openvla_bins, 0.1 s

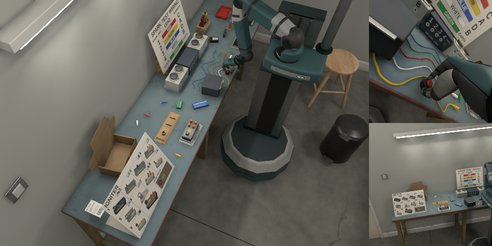R 290 -344 2182, 7 50 87, -83 -46 32, 12, tips 15 27 124, 15 65 125, 6 43 69. Base. Camera 1614, 0 -57 -82

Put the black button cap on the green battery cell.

128 124 122 128 128 128 0 128 128 128 128 128 128 128 128 127 128 128 128
